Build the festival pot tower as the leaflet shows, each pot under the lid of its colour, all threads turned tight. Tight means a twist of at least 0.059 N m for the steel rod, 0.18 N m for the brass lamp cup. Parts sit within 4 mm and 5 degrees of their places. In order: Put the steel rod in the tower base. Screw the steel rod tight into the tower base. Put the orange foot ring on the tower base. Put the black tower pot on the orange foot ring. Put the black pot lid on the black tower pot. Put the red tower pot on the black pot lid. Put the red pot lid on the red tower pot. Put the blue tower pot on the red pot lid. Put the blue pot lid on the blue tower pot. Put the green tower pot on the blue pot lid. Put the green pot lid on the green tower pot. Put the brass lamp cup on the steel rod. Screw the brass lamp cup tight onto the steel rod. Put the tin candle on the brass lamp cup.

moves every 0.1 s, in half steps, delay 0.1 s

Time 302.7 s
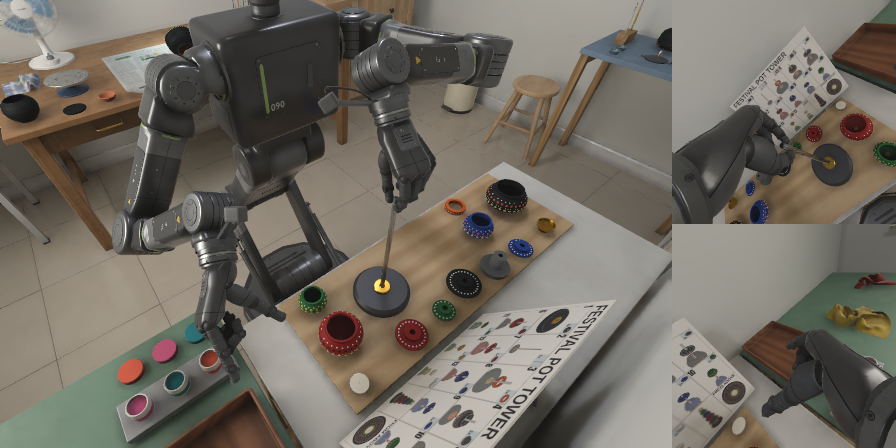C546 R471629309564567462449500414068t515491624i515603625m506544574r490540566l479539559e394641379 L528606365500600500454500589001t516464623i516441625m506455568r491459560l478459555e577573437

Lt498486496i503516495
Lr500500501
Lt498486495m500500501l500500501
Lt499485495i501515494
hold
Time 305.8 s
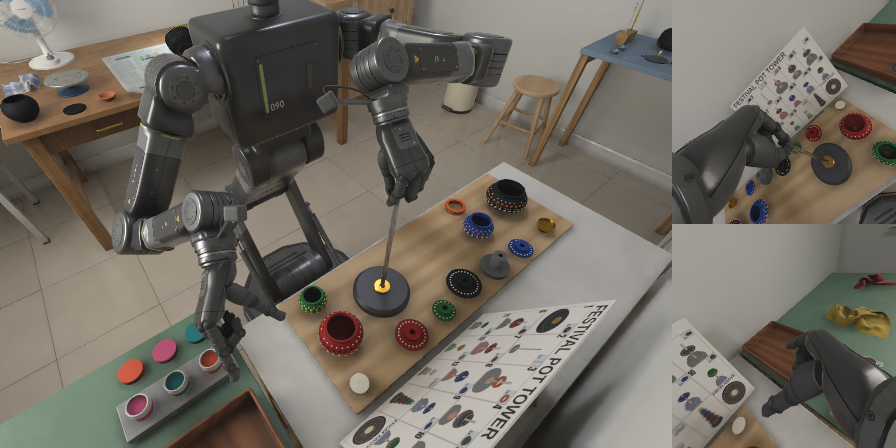C546 R471629310564567462449500414068t515491624i515603625m506544574r490540566l479539559e394641379 L527606366500600500454500589000t511457624i521454623m506455569r491459562l478459556e577573437

Lt496504499i504490502
Lt502505499i498493500
Lt508506500i493494500
Lt510505500i490495500
Lt508501500i493499500
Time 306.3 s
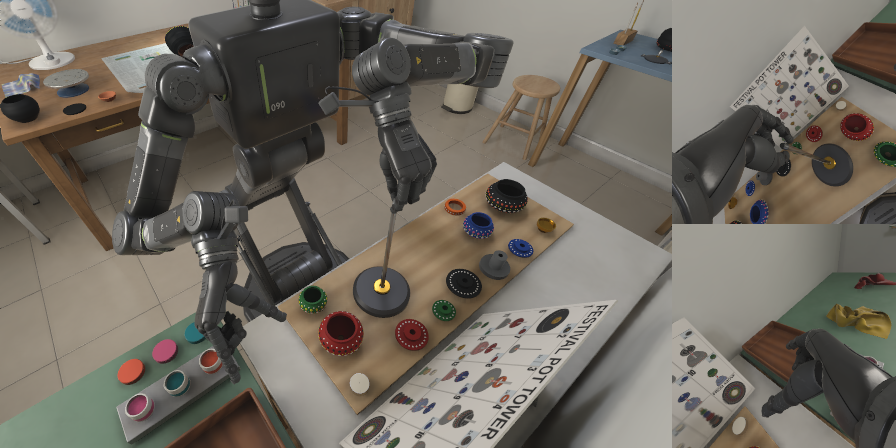C546 R471629309564567462449500414068t515491624i515603625m506544574r490540566l479539559e394642379 L528606365500600500454500589001t508464624i522441625m506455569r491459562l478459556e577573437

Lt504494499i497507499
Lt502486497i501514497
Lt502484495i503517495
Lt498486496i503516495
Lt498486495
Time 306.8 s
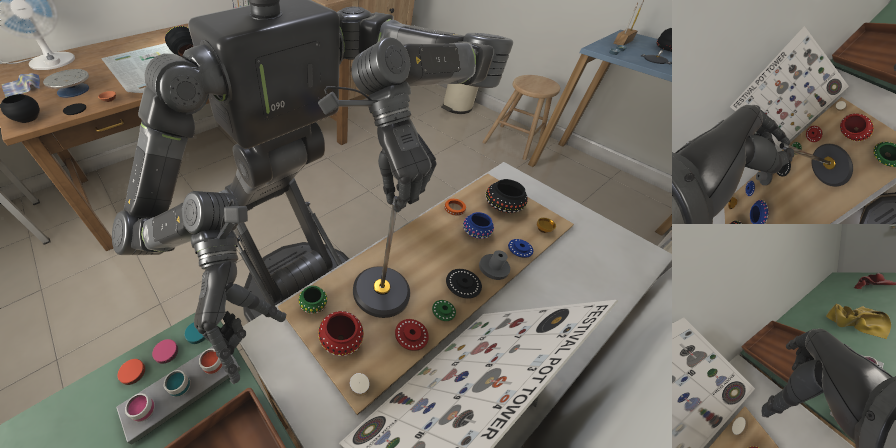C546 R471629309564567462449500414068t515491624i515603625m506544574r490540566l479539559e394641379 L528606365500600500454500589000t516462624i516443625m506455569r491459562l478459556e577573437

Lt498485495
Li502515494
Lt500484495
Lt501484495i503515494
hold
Lt502484496i502515495
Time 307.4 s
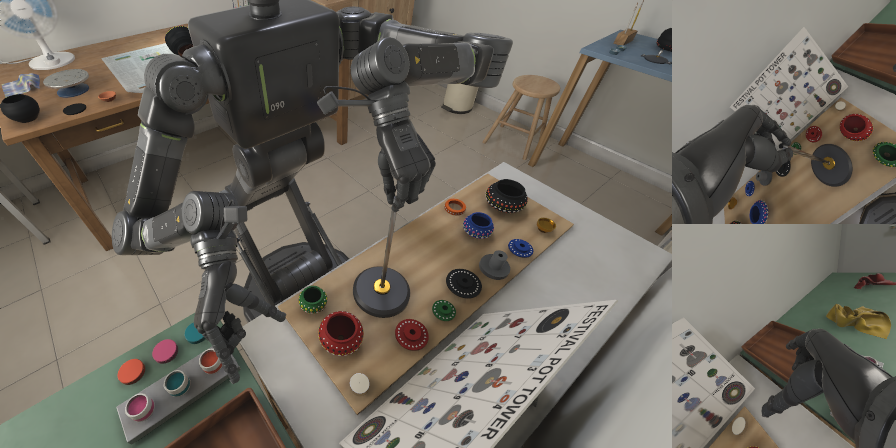C546 R471629310564567462449500414068t515491624i515603625m506544574r490540566l479539559e394641379 L527606365500600500454500589000t513460624i520446625m506455569r491459562l478459556e577573437

Lt502487497
Lt494502501i503493503
Lt491504500i505491502
Lt493504500i505491502
Lt499504499i501492501
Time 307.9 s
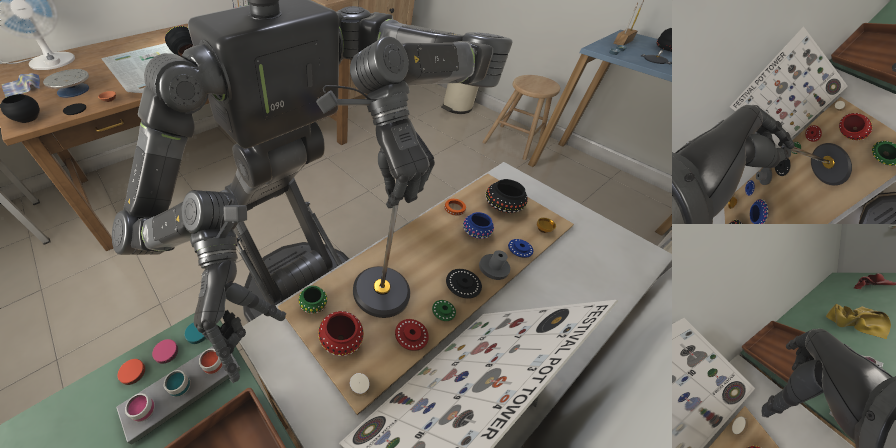C546 R471629310564567462449500414068t515491624i515603625m506544574r490540566l479539559e394642379 L527606365500600500454500589000t508460625i523449624m506455569r491459562l478459556e577573437

Lt506506499i495494500
Lt510506500i491495500
Lt509503500i492498500
Lt506497499i496503499
Lt503488497i500511497
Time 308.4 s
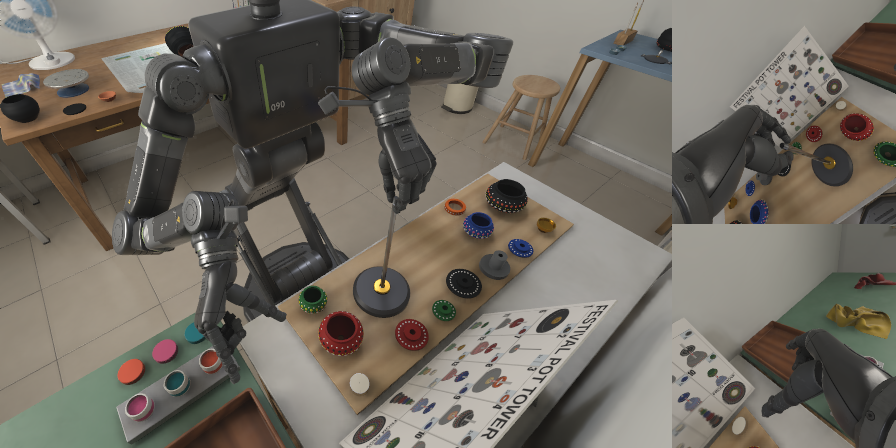C546 R471629309564567462449500414068t515491624i515603625m506544574r490540566l479539559e394641379 L528606365500600500454500589005t514467624i518439625m506455569r491459562l478459556e577573437

Lt501483496i502516496
Lt498485496i502516495
hold
Lt498486495i502515494
Lt499485495
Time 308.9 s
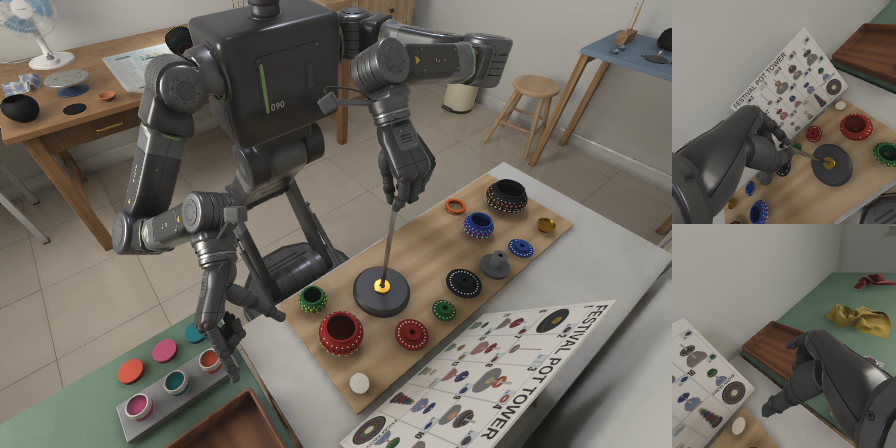C546 R471629309564567462449500414068t515491624i515603625m506544574r490540566l479539559e394641379 L527606365500600500454500589000t515462624i516443625m506455569r491459562l478459556e577573437

Li503515494
Lt500484495i503515495
Li503515495
Lt501484496
hold
Lt494501500i503497501
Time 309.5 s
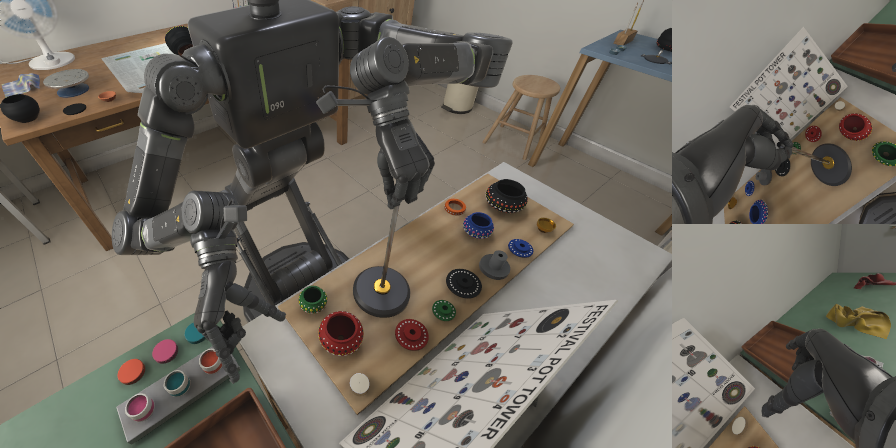C546 R471629310564567462449500414068t515491624i515603625m506544574r490540566l479539559e394642379 L527606365500600500454500589000t514458624i520450624m506455569r491459562l478459556e577573437

Lt491503500i505495501
Lt490504499i505494501
Lt495503499i502494501
Lt503505500i497494501
Lt509506500i492495500
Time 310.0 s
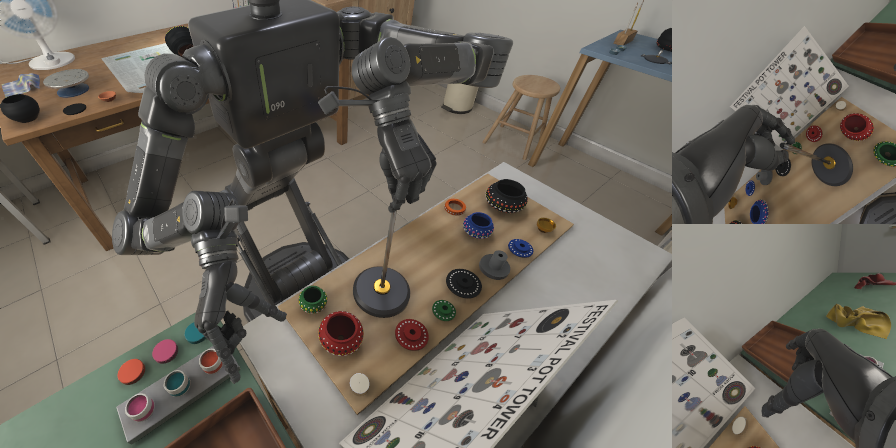C546 R471629310564567462449500414068t515491624i515603625m506544574r490540566l479539559e394642379 L528606365500600500454500589000t505461624i526444625m506455569r491459562l478459556e577573437

Lt511504500i491496500
Lt508499499i494501499
Lt503492498i498508498
Lt501485496i501515496
Lt501484496i503516496
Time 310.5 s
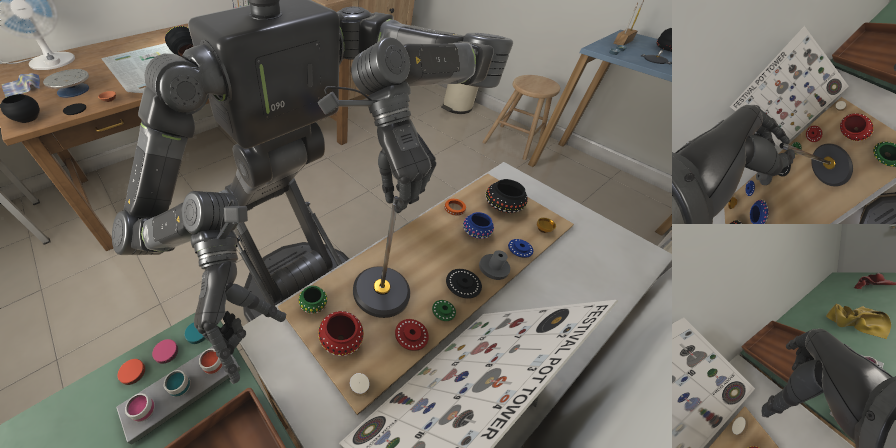C546 R471629309564567462449500414068t515491624i515603625m506544574r490540566l479539559e394641379 L528606365500600500454500589001t516464623i516441625m506455569r491459562l478459556e577573437

Lt498486496i503516495
hold
Lt498486495
Lt499485495i502515494
hold
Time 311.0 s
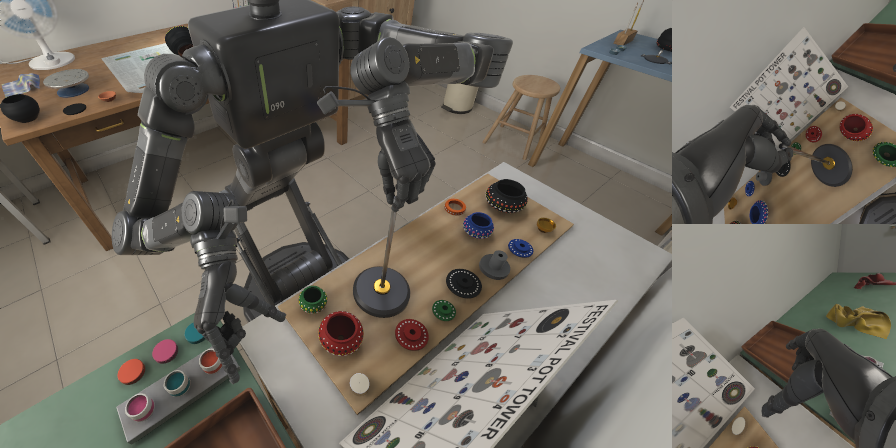C546 R471629309564567462449500414068t515491624i515603625m506544574r490540566l479539559e394641379 L527606365500600500454500589000t514461624i517444625m506455569r491459562l478459556e577573437

Lt500484495
Lt501485496i501514495
Li501509497
hold
Lt493502500i505496501
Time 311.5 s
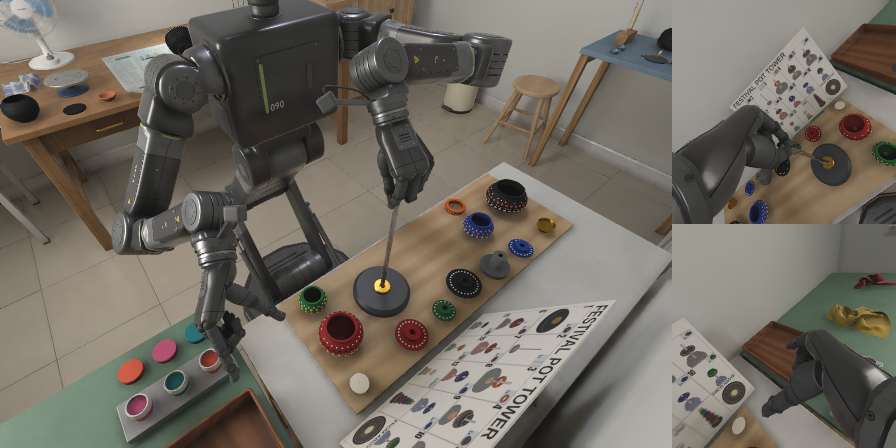C546 R471629310564567462449500414068t515491624i515603625m506544574r490540566l479539559e394641379 L527606365500600500454500589000t514458624i520450624m506455569r491459562l478459556e577573437

Lt490503500i506494501
Lt491504500i504493501
Lt499504500i500493501
Lt507506500i494494500
Lt510505500i491495500
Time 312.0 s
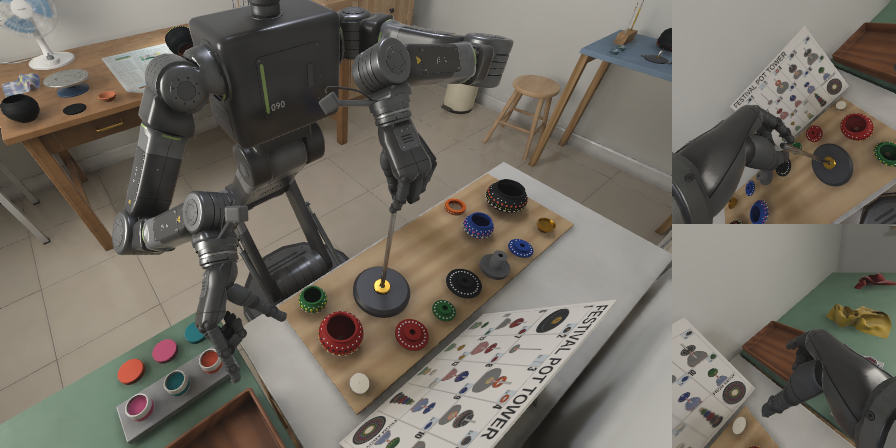C546 R471629309564567462449500414068t515491624i515603625m506544574r490540566l479539559e394641379 L528606365500600500454500589001t508464624i523441625m506455569r491459562l478459556e577573437

Lt508502499i492498500
Lt505495498i496505499
Lt502487497i500513497
Lt501483496i502517496
Lt498486496i503516495
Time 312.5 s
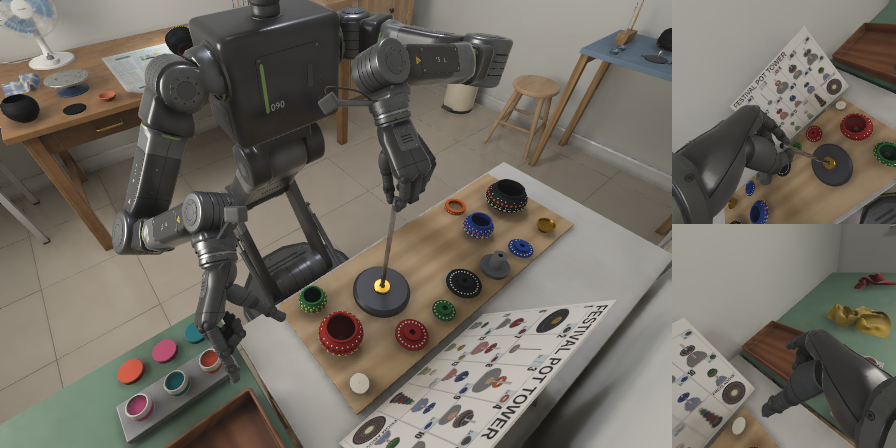C546 R471629309564567462449500414068t515491624i515603625m506544574r490540566l479539559e394641379 L528606365500600500454500589000t516462623i516442625m506455569r491459562l478459556e577573437

Lt498486495
Li503516494
Lt499485495
Lt500485495i502515494
Lt501484495
hold
Lt501484496i502515495
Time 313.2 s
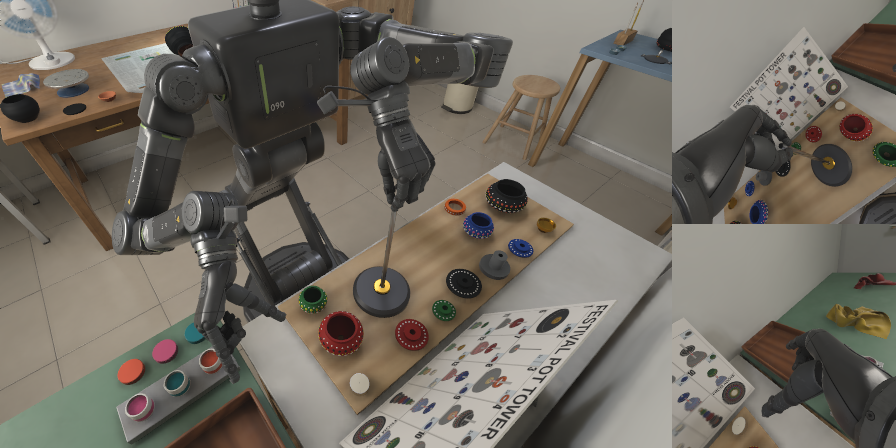C546 R471629310564567462449500414068t515491624i515603625m506544574r490540566l479539559e394641379 L527606365500600500454500589000t514461624i518444626m506455569r491459562l478459556e577573437

hold
Lt493501501i504496502
Lt491503500i505494501
Lt491503499i505494501
Lt497503499i502493501
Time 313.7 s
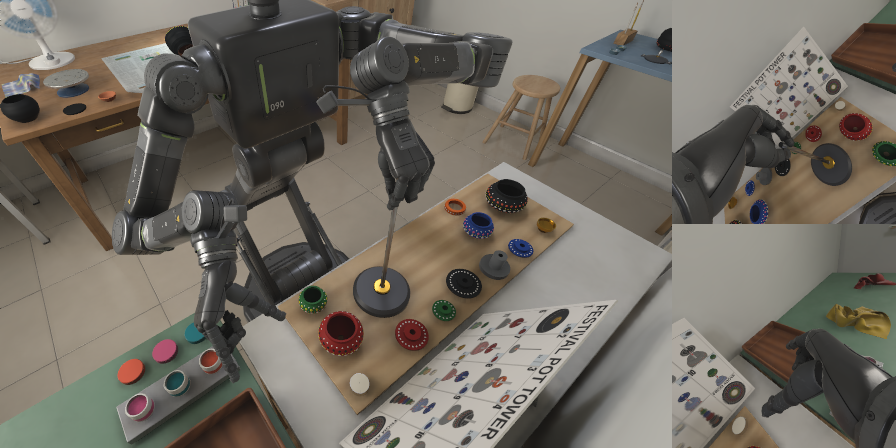C546 R471629310564567462449500414068t515491624i515603625m506544574r490540566l479539559e394642379 L528606365500600500454500589000t506461624i525446625m506455569r491459562l478459556e577573437

Lt504506499i496494500
Lt509506500i491494500
Lt510504500i491496500
Lt507498499i495502499
Lt503490498i499510498
